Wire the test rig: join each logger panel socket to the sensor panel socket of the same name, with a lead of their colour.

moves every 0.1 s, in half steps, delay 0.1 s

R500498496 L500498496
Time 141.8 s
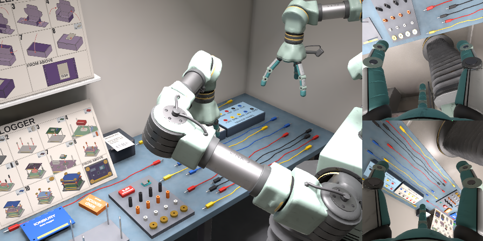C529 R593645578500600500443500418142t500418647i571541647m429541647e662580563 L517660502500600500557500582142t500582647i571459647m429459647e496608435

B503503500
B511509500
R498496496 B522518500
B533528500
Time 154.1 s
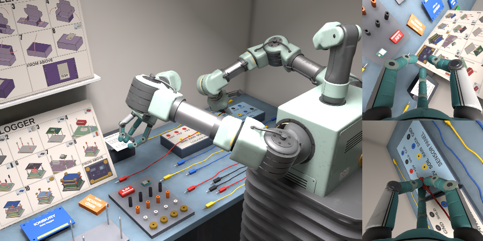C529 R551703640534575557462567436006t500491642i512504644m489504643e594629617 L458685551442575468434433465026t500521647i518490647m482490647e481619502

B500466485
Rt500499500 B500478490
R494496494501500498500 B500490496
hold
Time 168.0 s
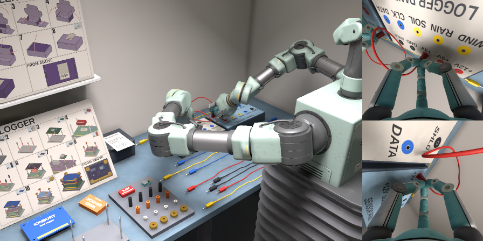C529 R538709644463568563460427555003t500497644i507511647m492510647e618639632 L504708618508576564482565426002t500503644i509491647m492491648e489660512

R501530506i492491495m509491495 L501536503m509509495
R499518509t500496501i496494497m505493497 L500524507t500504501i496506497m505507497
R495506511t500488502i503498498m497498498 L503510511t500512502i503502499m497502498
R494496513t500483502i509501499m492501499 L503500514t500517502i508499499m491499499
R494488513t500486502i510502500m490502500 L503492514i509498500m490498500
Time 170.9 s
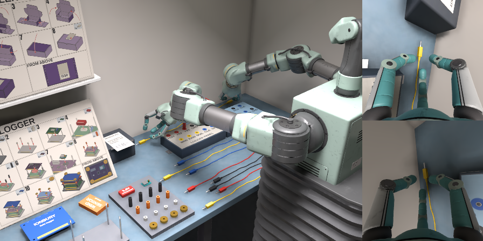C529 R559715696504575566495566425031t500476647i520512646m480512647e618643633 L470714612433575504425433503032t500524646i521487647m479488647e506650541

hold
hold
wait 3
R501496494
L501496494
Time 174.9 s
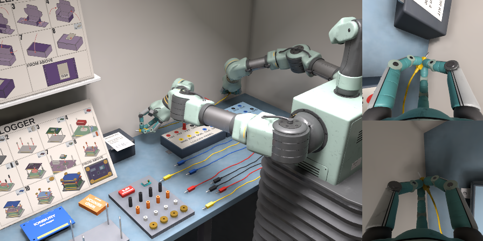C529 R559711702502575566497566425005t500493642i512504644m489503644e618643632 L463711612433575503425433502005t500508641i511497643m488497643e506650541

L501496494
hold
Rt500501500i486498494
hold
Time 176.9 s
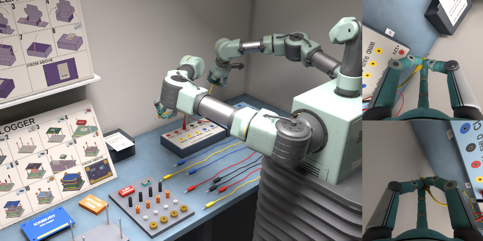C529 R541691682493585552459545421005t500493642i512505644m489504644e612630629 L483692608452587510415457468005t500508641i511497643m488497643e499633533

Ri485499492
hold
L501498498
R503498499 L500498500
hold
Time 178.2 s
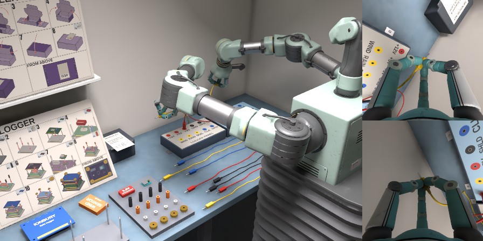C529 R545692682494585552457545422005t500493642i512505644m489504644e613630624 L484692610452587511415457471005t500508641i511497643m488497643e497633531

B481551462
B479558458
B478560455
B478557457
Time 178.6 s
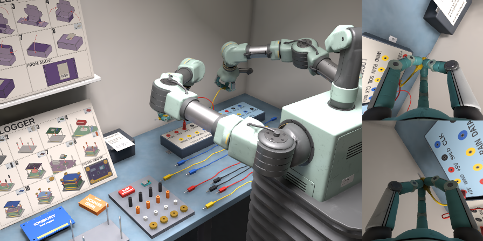C529 R551690668499585553450546427005t500493642i512505644m489504644e614629610 L483692603454587516412457479005t500508641i511497643m488497643e491633526

Rt500499500 B481551461
B485541469
B490528478
B494514489
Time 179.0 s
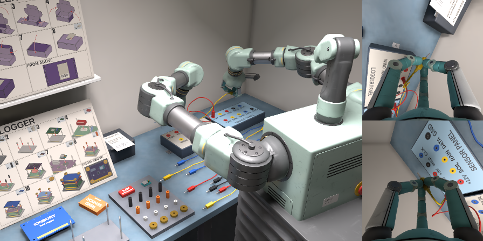C529 R557691657505585553443546432006t500492642i512505644m489504644e614630590 L483692598456587521410458489005t500508641i511497643m488497643e484633522

hold
hold
hold
hold
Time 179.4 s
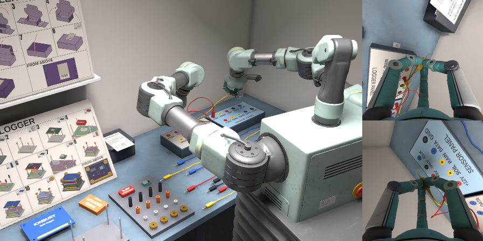C529 R559691657506585552442545433006t500492642i512505644m489504644e614630587 L484692599456587521410457490005t500508641i511497643m488497643e482633521

hold
Ri483499492
hold
Rt500500501
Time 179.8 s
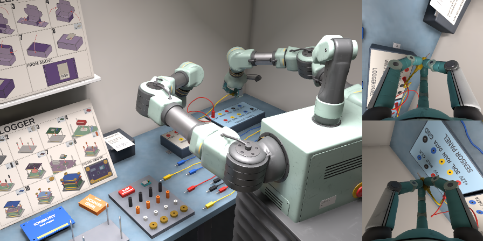C529 R558691656506585553442546433006t500492642i512505644m489504644e615630587 L483692598456587521410457490005t500508641i511497643m488497643e482633521

hold
hold
hold
R499494494496510514500i483498491 L504492498508488486500
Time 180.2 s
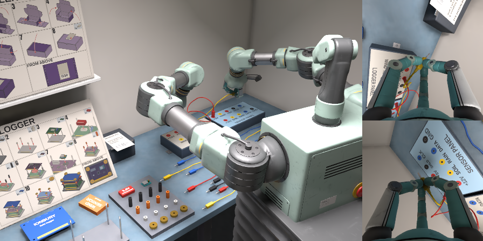C529 R558691656506585553442545433006t500493643i512505644m489504644e614630587 L484692599456587521410457490005t500508641i511497643m488497643e482633521

R496492495489520529500 L508488498519478474500
R492488495481530545500 L514484500527466460500
R490486494479534553500 L520482498531460454500
R487482494477538559500 L524480499535454447500
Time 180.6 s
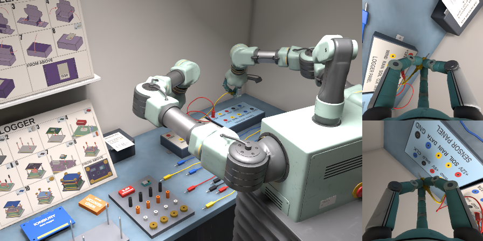C529 R557690656496589546427529438006t500493643i512505644m489504644e617630587 L486691599467591526407474473005t500508641i511497643m488497643e479633518

R484482495476542561500 L527478498538452443500
R482484496474544564500 L531482496540450440500
R480488495475544567500e539518510 L534486495540450440500
R479496496475544567500e545526507 L535494493540450440500
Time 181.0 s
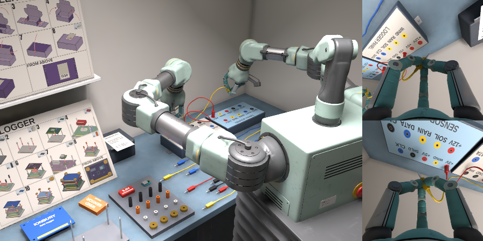C529 R553688655474589537410491458006t500493643i512505644m489504644e624632589 L491688599489591540417514445005t500508641i511497643m488497643e472635511

R479502496476542565500 L535500493540450443500
R483514497476540561500 L533512492538452443500
R485524498479538557500 L530524493534456448500
R488536497481534549500 L526536493530462455500
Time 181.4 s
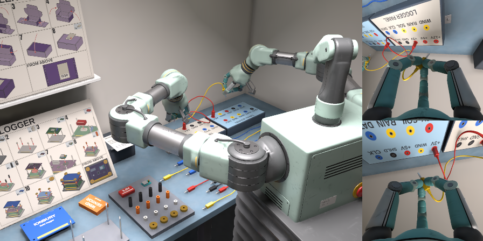C529 R549689655450579534414452486006t500493643i512505644m489504644e633636590 L497688599504580560448553433005t500508641i511497643m488497643e464642502

R489546495484526542500 L520546494525470464500
R492552495490516527500 L513554494518480476500
R496554495 L509554496
R498538496 L507540497
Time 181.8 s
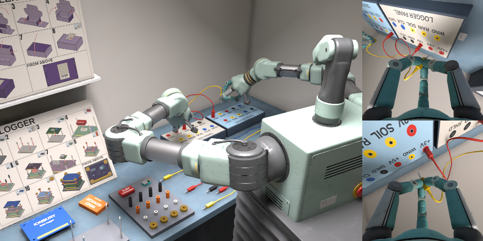C529 R546697655438570536426433503006t500493643i512505644m489504644e639645591 L501697599508570571472570434005t500508641i511497643m488497643e461655495

R500520496 L503522499
L501506498
R502498497
hold
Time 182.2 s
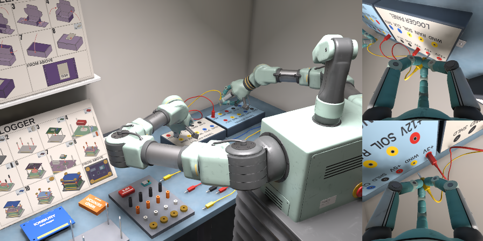C529 R546701655438569536427432503006t500493643i512505644m489504644e639649591 L501701599508569572473571435005t500508641i511497643m488497643e462659495

hold
Rm514498493
R500500496 L501500498499500497500
R500510493497500501500 L500512496498500487500
R498524492494500501500 L500524496500500477500
R500530493 L498530496499500478500
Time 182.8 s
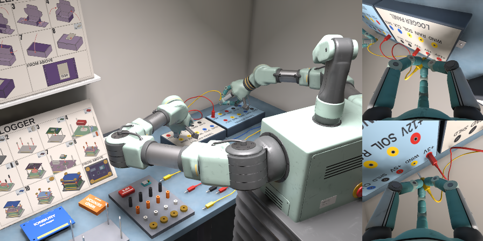C529 R546702655438569536427432503006t500493643i512505644m489504644e638649590 L501702599510569571475571434005t500508641i511497643m488497643e462659495

R499528494 L499526497
R500518496 L501518498
R500510496 L504512498
R502510497 L501512498
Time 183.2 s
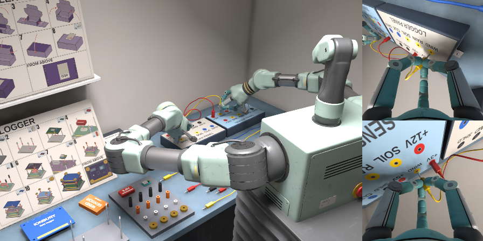C529 R546707654437570534427432505006t500493643i512505644m489504644e637653590 L501707599516568571482573434005t500508641i511497643m488497643e462663493

R500514496e488508497 L501514498
R500520496 L501522498
R500522496 L502522497
R502520497 L502520497
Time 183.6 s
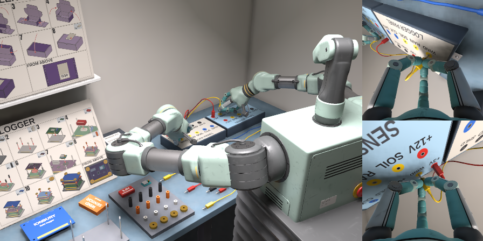C529 R546710654437570535427432505006t500493643i512505644m489504644e637653590 L501709599516568571481573434005t500508641i511497643m488497643e462665493

Rt500503498i490493494m512496494
Rm513497494
hold
Rt500502499i489494494
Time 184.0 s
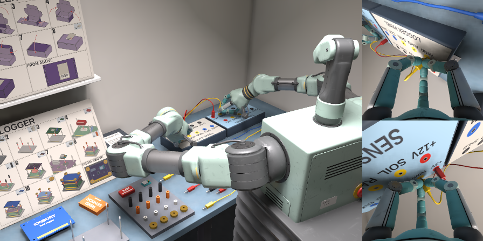C529 R546712654437570535427432505005t500493642i511506644m488502644e636655590 L501711599516568572481573435005t500508641i511497643m488497643e462666492

Rt500505497i485493491m516495491 Lt500497498i486505492m514505492
R500500496t500513491i475487481m527490481 L501502498t500489493i476511482m524511483
R499498494i477488483m524490483 L502498497t500485490i472513477m528513478
Rt500504498i492496496m509497496 L502496497t500493496i479509486m521509486
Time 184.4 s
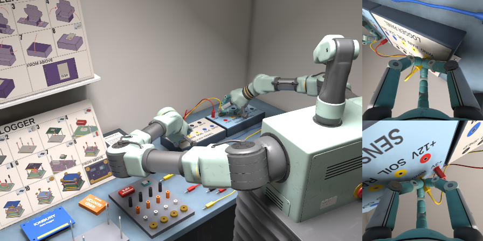C529 R546712654437570534427432505004t500494642i510506643m488502643e636655590 L501711599516568572481573435003t500506640i511497643m488497643e462666492

Rt500497502i501501501m499501501 Lt500506503i495499498m505499498
Rt500496502i502502501m498502501 Lt500516507i507492504m493493504
Rt500494502i503502500m497503500 Lt500518507i509491504m491491504
R500498496 Lt500514505i510490504m491490504
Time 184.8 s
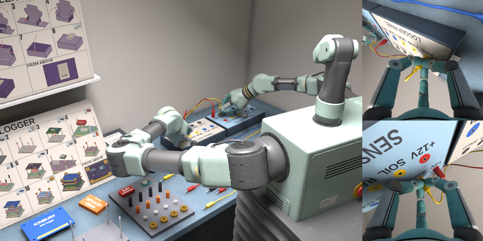C529 R546712654437570534427432505007t500493642i511507644m486502644e636654590 L501711599516568571481573434008t500510642i512497643m487496643e462665492

Lt500505502i506495502m495495502
Rt500499500 Lt500504501i502498500m499498500
R502492497499502502500i499499500 L500496496m501501500
R501476498489502503500 L501482498t500505502i499501500
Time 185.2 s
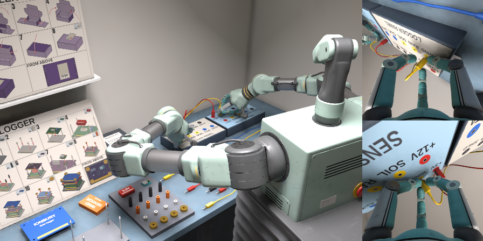C529 R545712654437570534427432505013t500489643i513508644m484504644e636654590 L501711599516568571481573434029t500520646i520488647m480488647e462665492

R503460499480500506500t500493504i502501503m500505503 L501468498497500501500t500499501i496502500m504502500
R502452501474500507500t500497502i500500501m504503500 L500462500496500502500t500497499i495503498m505503498
R503462499476498509500t500497503i502501502m501504502 L498468499t500486494i485509492m515509492
R501476498482500506500t500502501i498499501m503499501 L500480500497500501500t500497500i498502500m503502500
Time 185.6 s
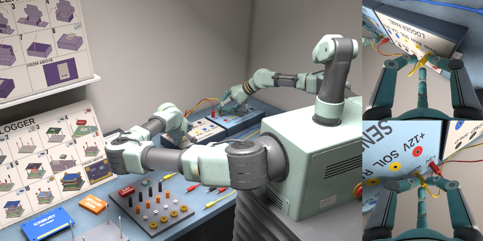C529 R546707654436571528429431512017t500485645i514508645m485507646e635653590 L501707599516569570481572433025t500521647i517490646m483490647e462663493

Rm502499501 Lt500498502i499500502m501501502
Rt500504501i497498501m503498501 Lt500502503i503498504m497498504
Rt500504500i496498500m505497500 Lt500497501i499500502m501501502
Rt500504500i496497500 Lt500495500i497502500m504502500
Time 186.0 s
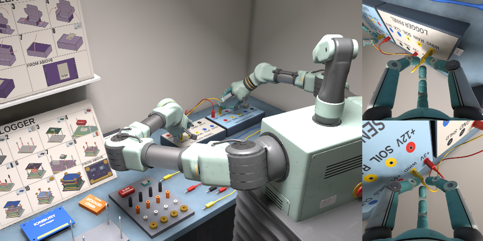C529 R545705654434572522430430518012t500487646i513508647m488507647e634653590 L501705599516570569481571432015t500516647i513492646m487493646e462661494

Rt500500499i495497500m505497500 Lt500495500i496503500m504502500
Rt500499500i495497500m505497500 Lt500495500i495503500m505503500
Ri495497500m505497500 Lt500499500m504503500
Rt500506498i492496495m508496495 Li495503500m505503500
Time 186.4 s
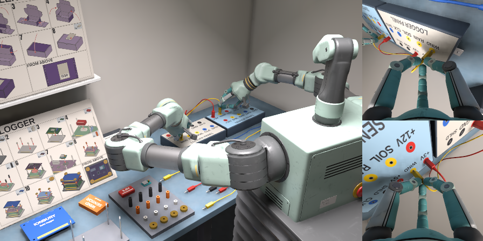C529 R545705654434572523431430517005t500488646i509505647m491505648e634653590 L501705599516570569481571432006t500511647i510494647m491495647e462661494

Rt500508497i492496494m509496494 Lt500493497i491505495m508505495
Ri491496494m509496494 Lt500492497m508504495
Lt500492497m509504494
R500500496i492496496 L501502498m508504495
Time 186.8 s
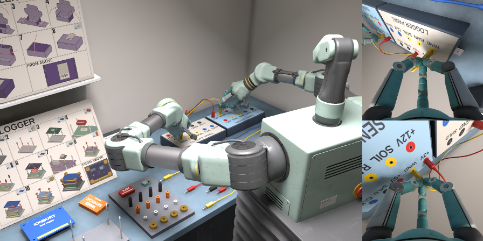C529 R546705654434572523430430517001t500492645i508504647m493504647e634653590 L501705599516570569481571432001t500508646i508496647m492496647e462661494

R499504497 L501504498
R502514497 L501512498t500496498
R505524496 L500522496
R508534495 L500534493
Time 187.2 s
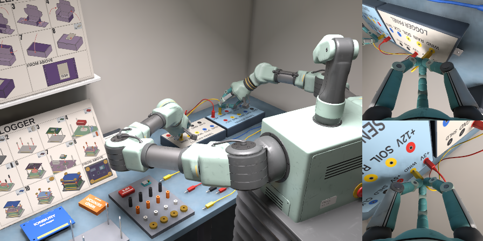C529 R546705654434571523431430517001t500493645i508505647m493505647e633654590 L501705599516570570481571433000t500506646i508495647m493496647e462661494

R509542496 L498540492
R507542497 L498546492
R507548497 L499550494
R504540498t500501500 L499540497
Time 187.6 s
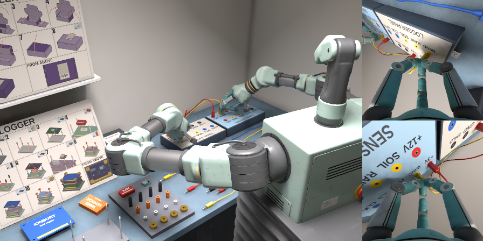C529 R547708654433570523432429517000t500495644i508506647m493506647e634657589 L501708597516569571481572434000t500503644i508493646m492493647e462664492

L500538500
hold
hold
hold
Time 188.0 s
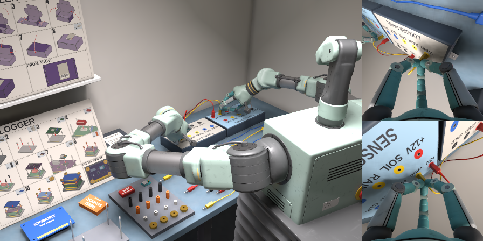C529 R547709653432569524433428517003t500495644i507509647m492509647e634658589 L500709597516568572481574435003t500503644i508490647m492491647e462665492

hold
R496522500t500499500i494493496m507492495 L501520506t500501500i494507496m507508496
R492510502t500493501i500496498m501496497 L503508511t500508501i500504498m500504498
R489500503t500486502i507500499m493500499 L504498512t500515502i507500499m493500499
R490492501t500485502i510502500m490503500 L504490512t500516502i510498500m490498500
R494486499i511503501m489504501 L503486507i511497501m489496501
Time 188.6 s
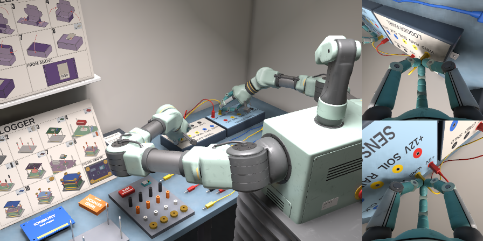C529 R547709654433571523431429517006t500489645i509507646m492507645e633657589 L501709598516569570481572433006t500510645i509492645m492493645e462664493

R500476496501500498500t500497501m493503501 L503476499t500504501i508498501m493498501
R509456494t500496500i506503500m495503500e502474504 L505458492t500504501i505498501m495498501
R514440492504498498500i503502500m497502500e506462506 L505440489499502502500t500503500
R520430494507488488500 L507430488491508511500t500503500e499438521
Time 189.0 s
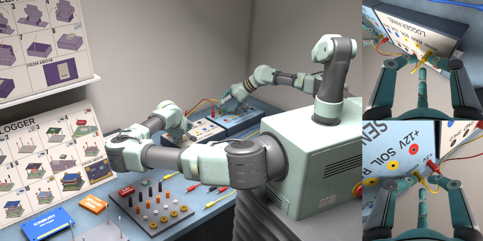C529 R546706654434572523430430517027t500480647i519510646m481511647e634654590 L501706599516570569481571432027t500521647i519489646m481490646e462662494

R526432495513478475500 L507432488482518522500m499499500
R540438497519468462500 L511438486473526532500
R553448495524462454500 L514448481467530538500
R566460492527456449500 L519460474462532542500
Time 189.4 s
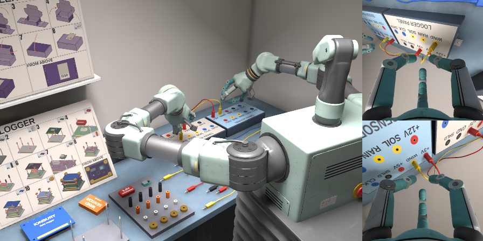C529 R550695654441578521421439505032t500477646i521512646m479512647e635645591 L502695597514577562468563429031t500523647i521489647m480488647e462650497

R577470489529454445500 L523470467460536546500
R589484489531450442500 L525484464456538548500
R596496489533450440500 L526496462455540550500
R598512490532448437500 L526510462454540551500
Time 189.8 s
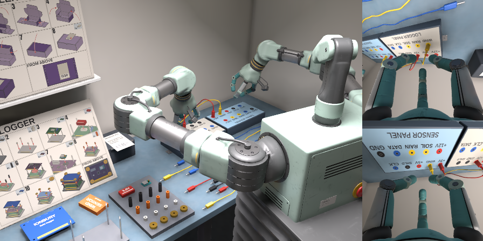C529 R563690653462590522409468473032t500477646i521512646m479512647e637636591 L505690592502592540440533427031t500524647i521489647m480488647e468636506

R601522490533448436500e535484496 L524522461453540553500
R598534490533446436500e534494498 L524534461455540554500
R592542492534448438500e537502497 L522544462456540552500
R585554492533450440500 L519552465457538551500
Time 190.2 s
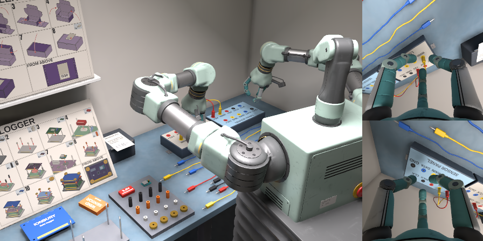C529 R581694652489594533419511442032t500477646i521512646m479512647e645633590 L508694584478596516419491441031t500524647i521489647m480488647e480628518

R577558494530452444500 L516558467459538547500
R564562495529454445500 L511562471460536546500
R553564498527456449500 L508564476462532542500
R539562498524460454500 L504562482467530538500
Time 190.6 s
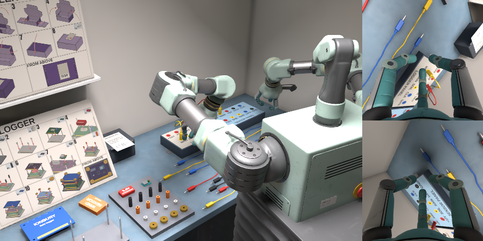C529 R596704652508586550450547428032t500477646i521512646m479512647e652636589 L510703579452588500417455468031t500524647i521489647m480488647e494629528

R529556499521466459500 L502558485471526531500
R517538499514478473500 L499540490482518522500
R507520497 L498522492
hold
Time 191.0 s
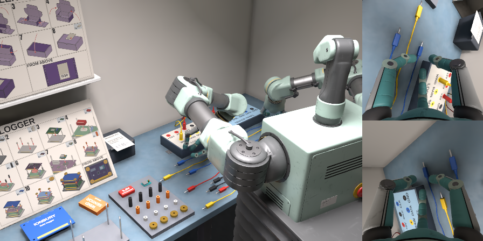C529 R603714653516576564480566427032t500477646i521512646m479512647e653642589 L511713576435576494425435492031t500524647i521489647m480488647e504636535

hold
hold
hold
hold
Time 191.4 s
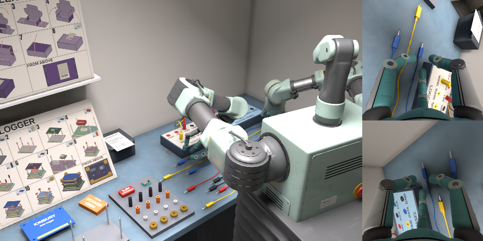C529 R603715653516575564481566428032t500477646i521512646m479512647e653643589 L510714576434575494426433493031t500524647i521489647m480488647e505637535

hold
hold
R498496496
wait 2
R505506526 L469510493
R511518551 L443522490
R512524552 L441532489
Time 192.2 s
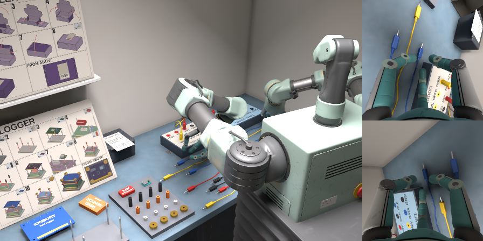C529 R603715655516575564481566428032t500477646i521512646m479512647e653643589 L508715575434575494426433493031t500524647i521489647m480488647e504637535

R504520528 L462532493
R502516508 L489524495
R501516503m497498501 L495514497
R499516502m496498501 L498508499m498501500
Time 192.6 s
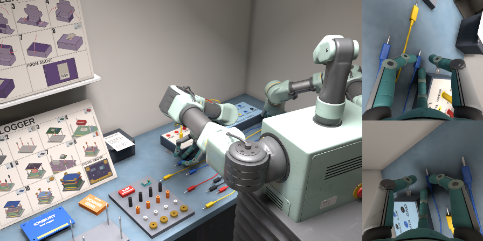C529 R605720661516575564482566427030t500477646i521512646m482513646e651646590 L502721574434575494426434493030t500524647i521489647m482488646e499642532

R496514500t500504500i497498500m500496501 L499508497t500496500i496502500m502503500
R496510495i496498500m501496501 L501508498t500495500i495502500m503503500
R497506493t500504500m501496501 L501506498t500495500i495503500
R499502494t500504500i496498500 L503504499t500498500i497501499
